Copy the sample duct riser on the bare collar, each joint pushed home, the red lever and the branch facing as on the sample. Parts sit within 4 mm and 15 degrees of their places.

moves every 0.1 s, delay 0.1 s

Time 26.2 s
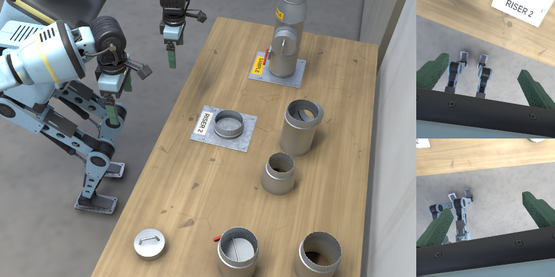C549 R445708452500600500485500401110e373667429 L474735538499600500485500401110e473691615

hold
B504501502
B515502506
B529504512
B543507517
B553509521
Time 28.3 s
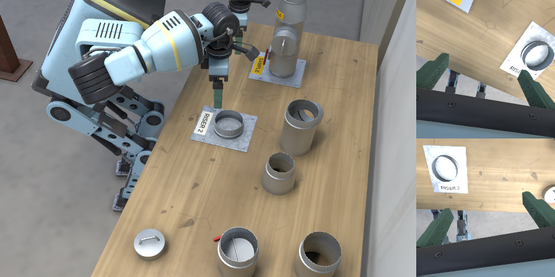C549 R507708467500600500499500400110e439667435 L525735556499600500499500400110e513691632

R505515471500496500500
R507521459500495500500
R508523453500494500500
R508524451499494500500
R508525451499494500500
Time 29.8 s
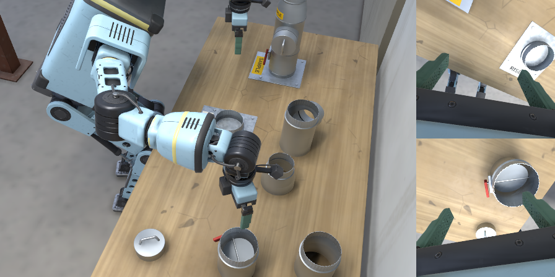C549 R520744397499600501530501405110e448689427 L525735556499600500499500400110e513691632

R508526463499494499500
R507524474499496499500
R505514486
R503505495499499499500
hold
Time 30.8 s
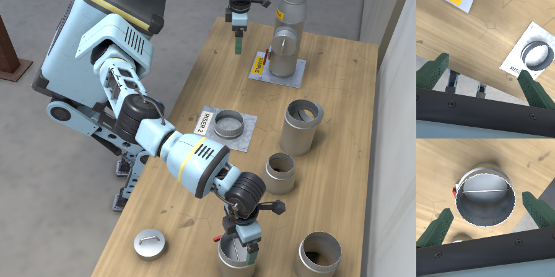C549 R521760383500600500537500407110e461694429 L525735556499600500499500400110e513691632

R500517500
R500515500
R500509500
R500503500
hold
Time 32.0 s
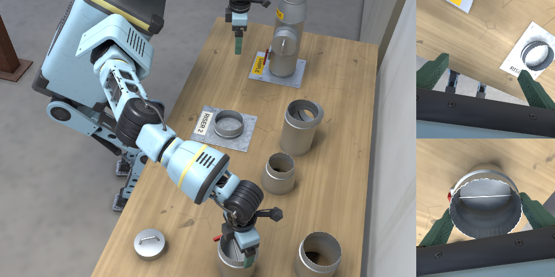C549 R521767383500600500537500407098e461697429 L525735556499600500499500400110e513691632

R499478507500497500500
R498475524500493500500
R497478540500489500500
R497484550500487500500
R496490555501487500500e472512492
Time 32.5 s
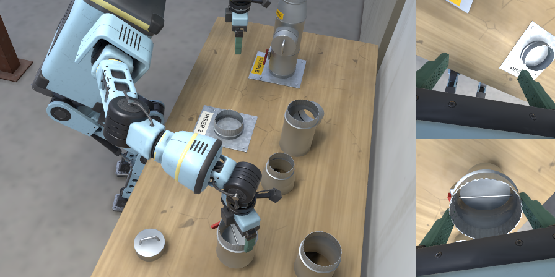C549 R520758393500600499546499411098e452694426 L525735556499600500499500400110e513691632

R496494557501487501500e479515494
R497494557501486501500e487513496
R497493557501486500500
R497494558501486500500
R496495558501486501500
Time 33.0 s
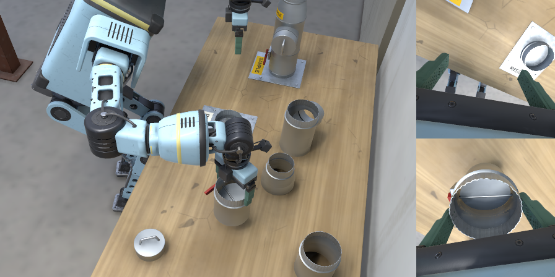C549 R519754422500600499567499426098e442700423 L525735556499600500499500400110e513691632

R496494557500486501500
R497494558500487500500
R497494558501487500500
R497494558501486501500
R497495558501486501500
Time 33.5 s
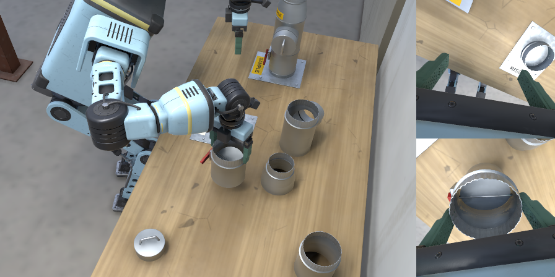C549 R516751453501600499583499445098e445693425 L525735556499600500499500400110e513691632

R497495559501486500500
R497495559501486500500
R496496558501486501500
R497497558501486501500
R497498559501486501500
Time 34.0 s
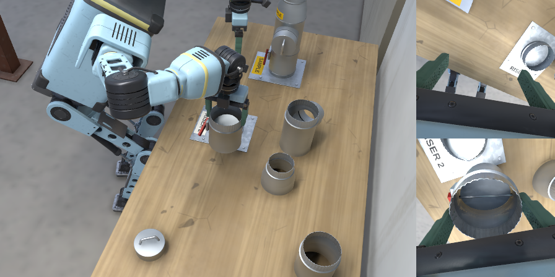C549 R514748483500600499595499468098e458676434 L525735556499600500499500400110e513691632

R497500558501487500500
R497506549501488500500
R498512536501490501500
R499510520501494501500
hold
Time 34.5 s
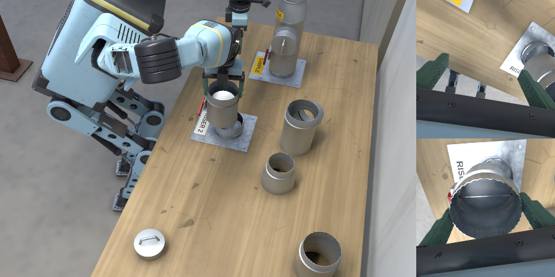C549 R513750509500600500600500490098e474666450 L525735556499600500499500400110e513691632

hold
R499499501500500500500
hold
R501500500
R506501497
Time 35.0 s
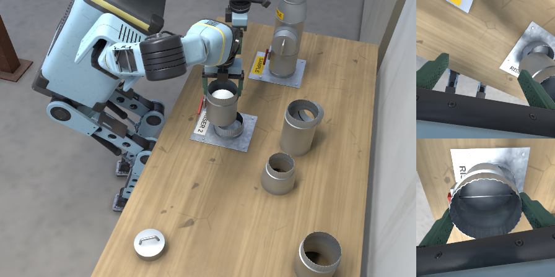C549 R512752511500600500600500492098e475666451 L525735556499600500499500400110e513691632

R512502494
R515502493
R514502494499499499500
R508501496
R503500499
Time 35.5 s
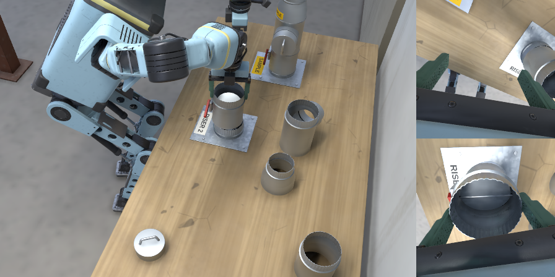C549 R518753508500600499600499493098e477668451 L525735556499600500499500400110e513691632

hold
hold
hold
R500501500501501500500
R500502500
R499504500
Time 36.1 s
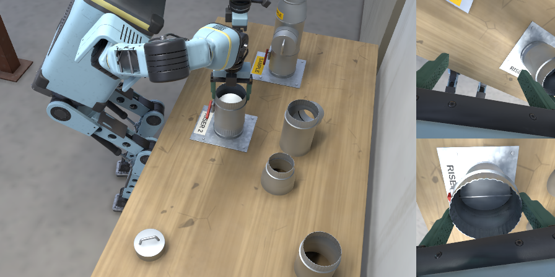C549 R519754508501600500600499492098e477668451 L525735556499600500499500400110e513691632

R499504500
R500505500
R500505500
R500505500
R500505500
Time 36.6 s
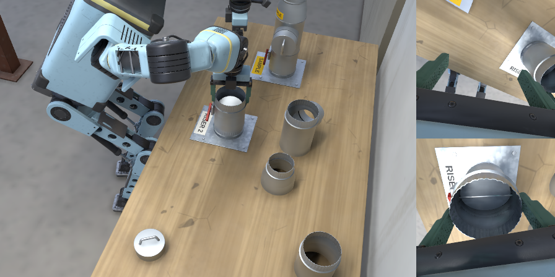C549 R519757508501600500600499492098e478669451 L525735556499600500499500400110e513691632

R500505500
R500505500
R499505500
R499505500e502507497
R500504500e503509496
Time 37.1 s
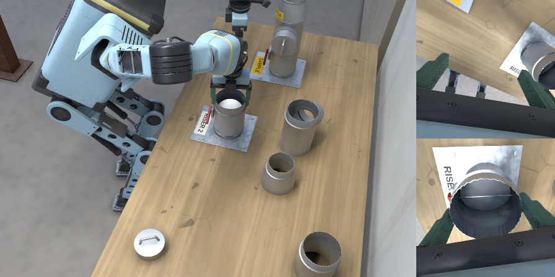C549 R519760508501600500600499492098e480670452 L525735556499600500499500400110e513691632

R500505500e503508497
R500505500e503507498
R500499500 L500500500
hold
hold
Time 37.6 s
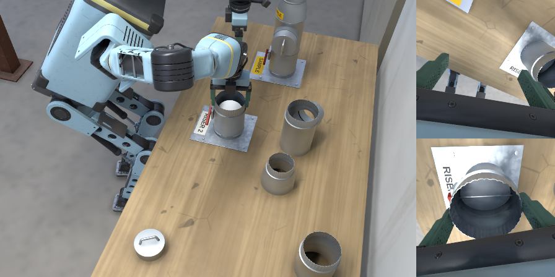C549 R519761508501600500600499492098e480673450 L525735556499600500499500400110e513691632

hold
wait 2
R499500500500500500512
hold
hold
R500500500
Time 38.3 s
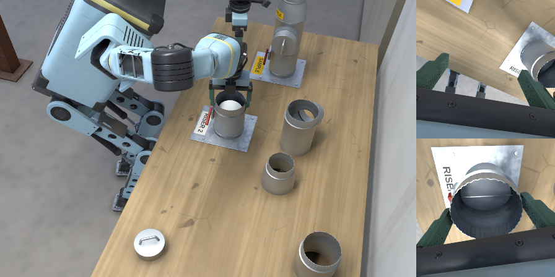C549 R519761508501600500600499492110e480673450 L525735556499600500499500400110e513691632

hold
R500490500
R500476500
R500462500
R500454500
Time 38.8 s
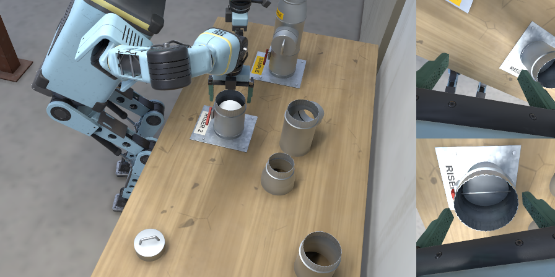C549 R519754508501600500600499492110e479672449 L525735556499600500499500400110e513691632

R500456501
R500464501
R500478500
hold
hold
